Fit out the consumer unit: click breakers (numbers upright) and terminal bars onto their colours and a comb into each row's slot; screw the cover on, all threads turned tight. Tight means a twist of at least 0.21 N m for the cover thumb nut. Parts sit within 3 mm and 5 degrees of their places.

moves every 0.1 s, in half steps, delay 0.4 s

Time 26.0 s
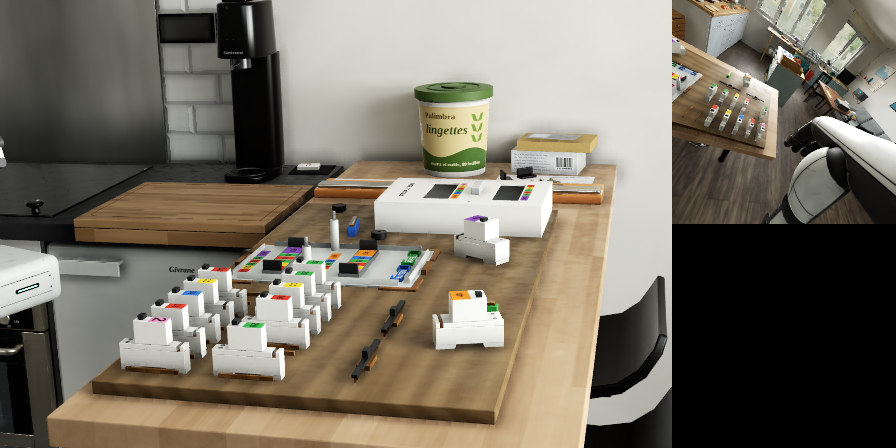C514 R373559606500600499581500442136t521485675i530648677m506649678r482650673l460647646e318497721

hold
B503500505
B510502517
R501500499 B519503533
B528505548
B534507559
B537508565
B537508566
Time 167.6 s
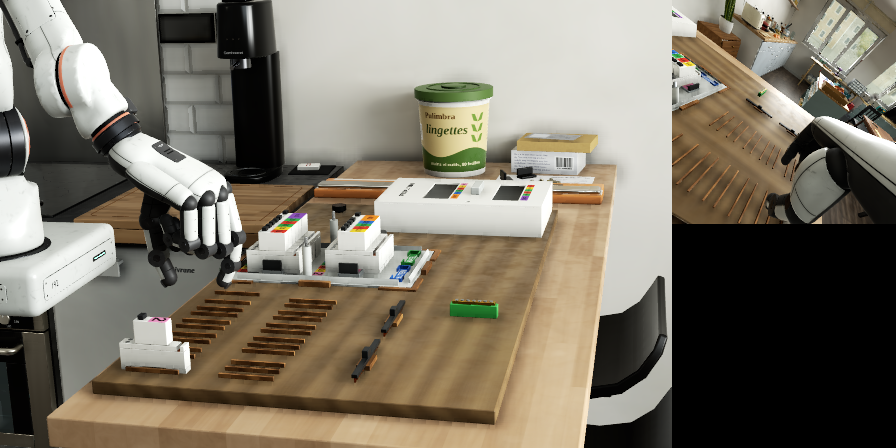C514 R446601595502600500597498475034t521528677i521605678m509562605r486557593l470555584e367486673

hold
R500498503
hold
R500510503
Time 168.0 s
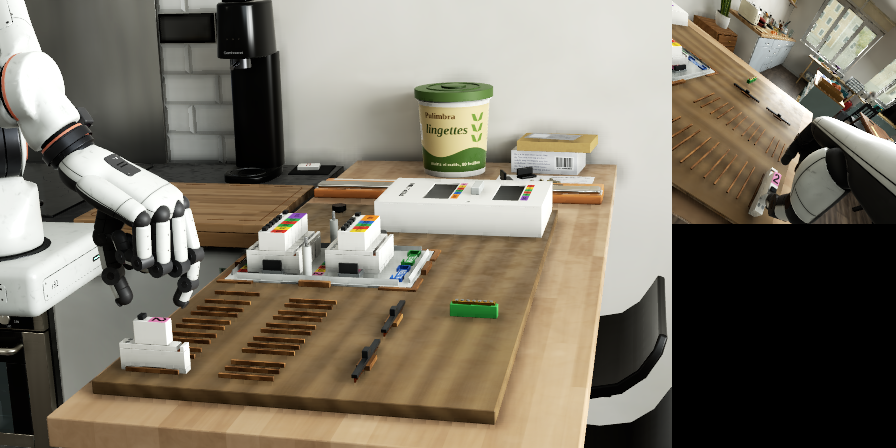C514 R438602583502600500597499475034t521528677i521605678m509562605r486557593l470555584e368487668

R500528503
R500540503
R499542501
R499530501
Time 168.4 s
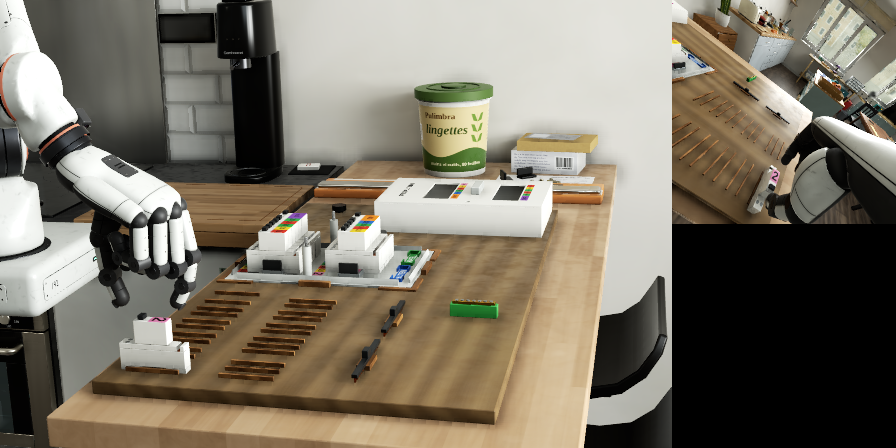C514 R437602582501600500597499475034t521528677i521605678m509562605r486557593l470555584e368487668

R499512501499500501500
hold
hold
Rt500506500i500496500
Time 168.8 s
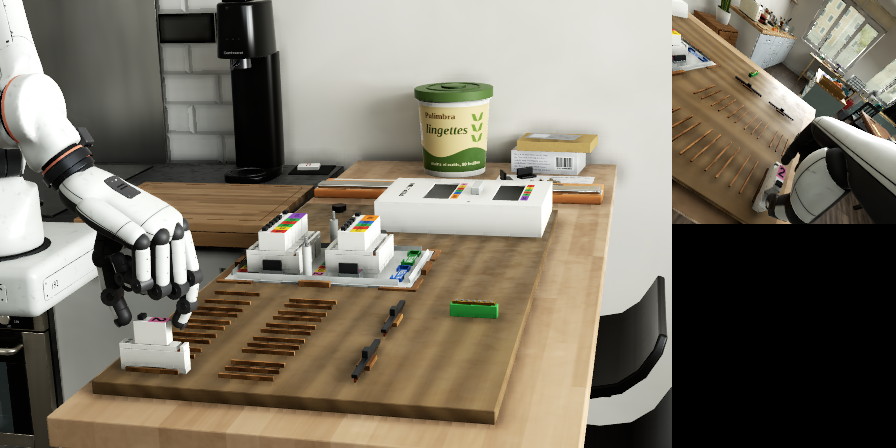C514 R437609582501600500597499475034t521528677i521605678m509562605r486557593l470555584e369488664

hold
Ri500496500
Rt500504500i500496500
Rt500504500i500496500
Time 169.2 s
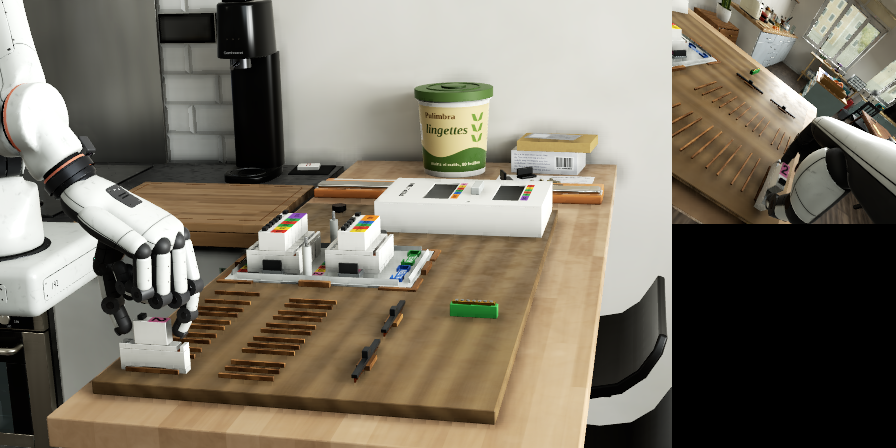C514 R437611582500600499597500475034t521528677i521605678m509562605r486557593l470555584e370489663

Rt500504500i500496500
Rt500503499
Rt501511497i501489497m500500497r499501497l500501498
Rt501519495i502481495m500500495r500500496l501500496
